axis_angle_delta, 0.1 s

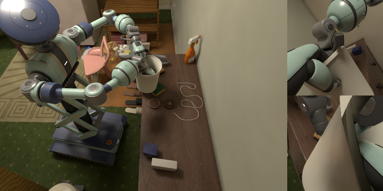R 579 111 99, -17 -21 -96, 71 65 -27, 61, tips 15 9 124, 21 85 125, 4 85 125, -12 86 122. L 532 161 210, 23 -39 -89, -47 76 -45, 0, tips 16 -40 123, 22 -57 124, 5 -50 124, -13 -51 121. Camera 769 -703 1043, -15 59 -80, 98 21 -3

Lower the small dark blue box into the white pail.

right position: 0.0 0.0 1.2; gripper: 6.2; thumb: 0.0 -0.1 0.0; index: 0.0 0.1 -0.1; middle: 0.0 0.0 0.0; ring: 0.0 0.0 0.0
left position: 0.0 0.0 0.1; rotation: -0.63 -0.78 0.02 0.3; thumb: -0.2 -1.8 -0.8; index: -0.1 0.9 -0.3; middle: 0.0 1.0 -0.6; ring: 0.1 0.3 -0.1
